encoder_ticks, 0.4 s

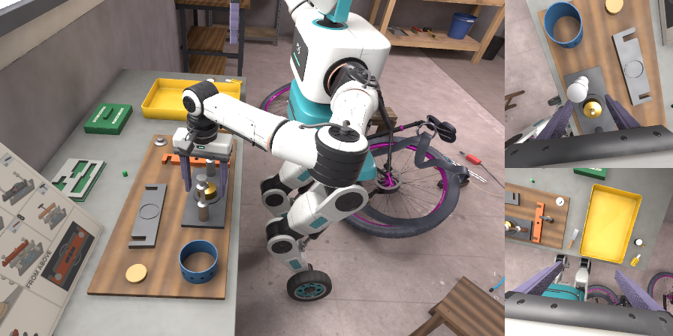R joints 140 38 -100 106 -46 100 -111, 336 -150 322, 0 0 -100, 0 -100 0, 128. L joints 104 68 -103 112 -85 88 -58, 411 330 82, 0 0 -100, 98 -20 0, 79. Torso joints 294. Base. Camera 364 910 656, -9 -75 -65, -100 6 7
3644,2482,914,3255,1524,3189,781,128,3235,2827,877,3327,1082,3053,1387,79,294,0,0,2048

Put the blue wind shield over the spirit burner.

3644,2482,914,3255,1524,3190,781,128,3238,2920,901,3233,1072,3099,1204,108,294,0,0,2048
